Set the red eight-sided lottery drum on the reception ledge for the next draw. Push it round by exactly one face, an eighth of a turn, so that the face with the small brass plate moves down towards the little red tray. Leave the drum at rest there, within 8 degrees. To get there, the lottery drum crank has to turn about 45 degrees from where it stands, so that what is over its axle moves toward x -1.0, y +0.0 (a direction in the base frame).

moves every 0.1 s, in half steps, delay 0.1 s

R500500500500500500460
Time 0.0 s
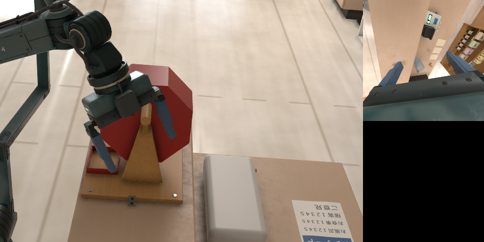C532 R493652466542590487581469550110

R504502511504502499460
R512506530507506497460
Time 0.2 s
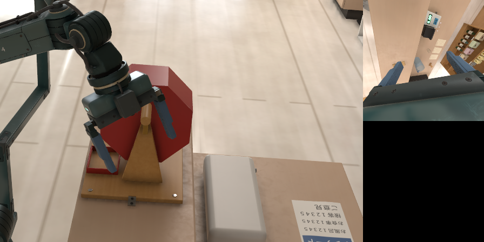C532 R493652466542590487581469550110

R519510557513510495500
R525514583519512494466
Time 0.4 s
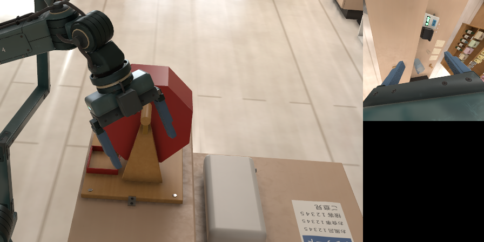C532 R495653470543590489582466546089

R521516601525514492500
R516518610528514495500
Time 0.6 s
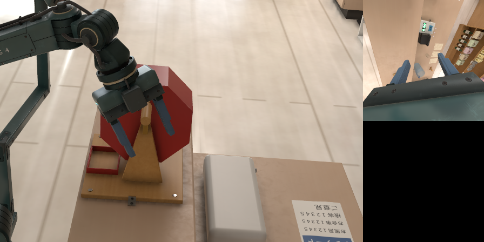C532 R497655479544589494583461540070

R505518614531514496500
R496518618532514500500
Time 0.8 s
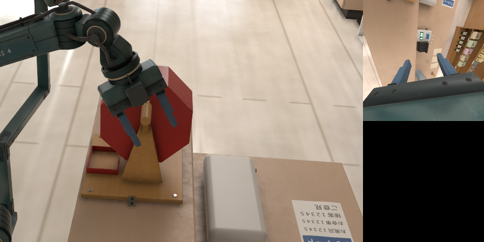C532 R499657491546589500585456531066

R483518619533514502500
R471522621535514506500
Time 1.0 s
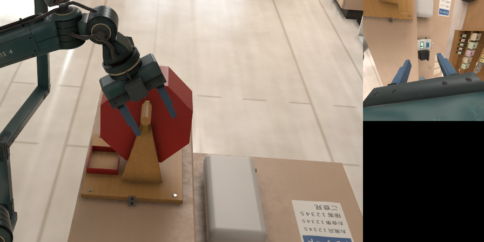C532 R498659503546589508586454521066

R465520611532512509500
R461518597528510510500
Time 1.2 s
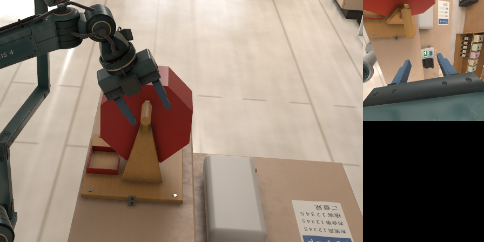C532 R494661515544588516588454511066

R467514574523506510500
R474508547516504507500
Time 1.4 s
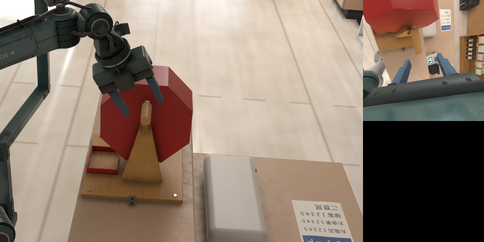C532 R490663524542588522590456504066

R486504525509502505500
hold
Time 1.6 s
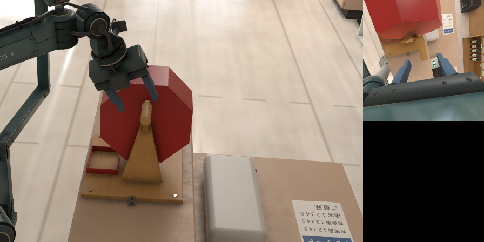C532 R488663528540588526591458501066

hold
R500500500
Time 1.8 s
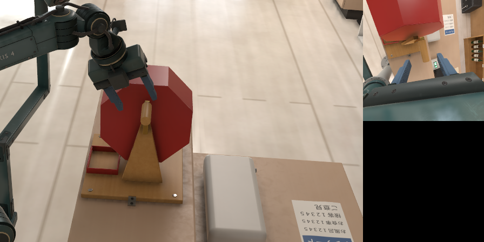C532 R488664529539588527591459500066

R506508504
R514520507
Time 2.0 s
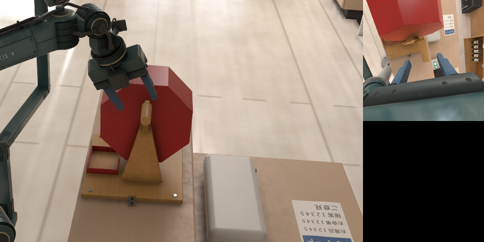C532 R488664529539588527591459500066

R522538513
R526550517
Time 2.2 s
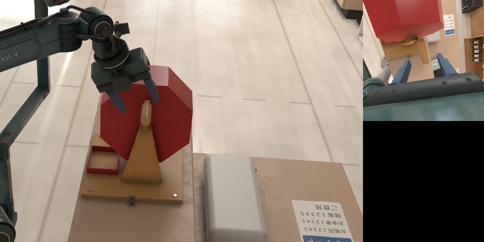C532 R490666530539588527591459501066

R526554517500502500500
R522550513
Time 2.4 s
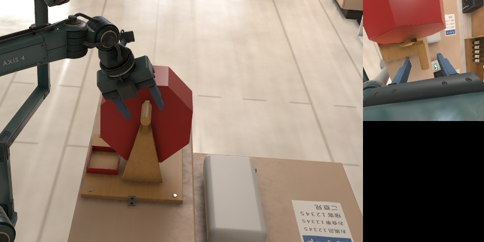C532 R493672532539588527591459500066

R514536509
R509524505
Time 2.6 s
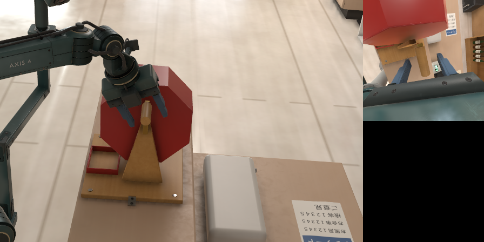C532 R495677533539588526591459500066

R503510503
hold
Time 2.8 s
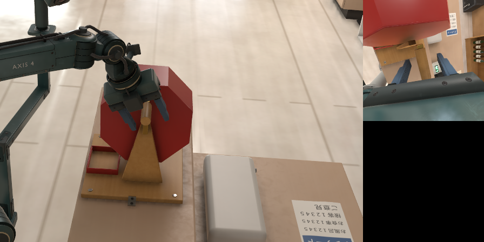C532 R496679534539588526591459500066

hold
hold
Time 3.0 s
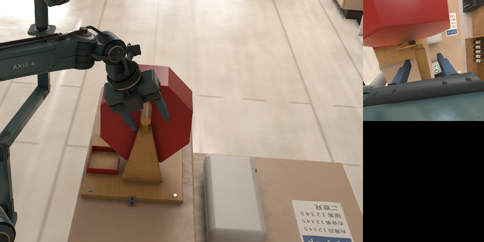C532 R496679534539588526591459500066

R500500500500500500460
R500500500500500500460
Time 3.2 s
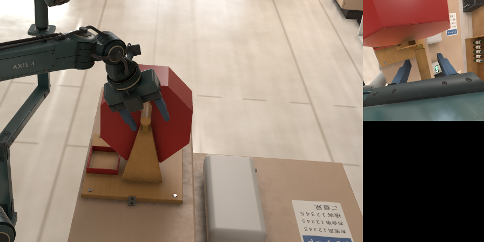C532 R496679534539588526591459500066

R500500500500500500460
hold
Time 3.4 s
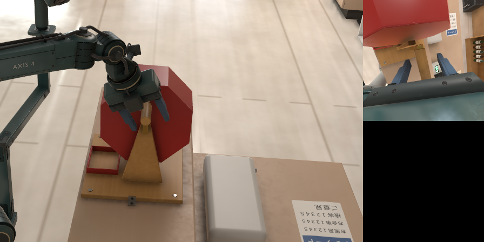C532 R496679534539588526591459500056

R500500500500500500472
hold
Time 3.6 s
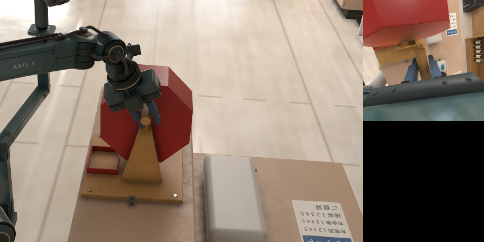C532 R496679534539588526591459500026

hold
hold
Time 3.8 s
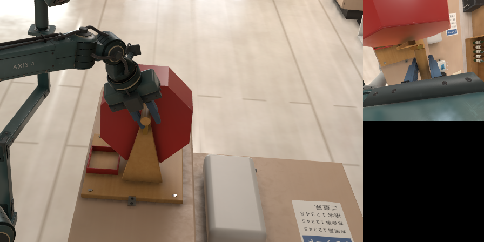C532 R496679534539588526591459500026

hold
hold
